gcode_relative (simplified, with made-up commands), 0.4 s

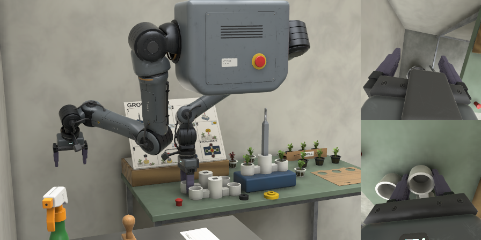R 348 22 24, 0 0 -100, 100 0 0, 53. L 448 460 151, 43 0 -90, 0 -100 0, 94. Base. Camera -1333 606 624, 93 -31 -18, -32 -95 -2

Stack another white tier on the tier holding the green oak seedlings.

T1 G91 G1 X6.7 Y-13.2 Z91.2 A-0.2 B-0.2 C-4.6 S43.4
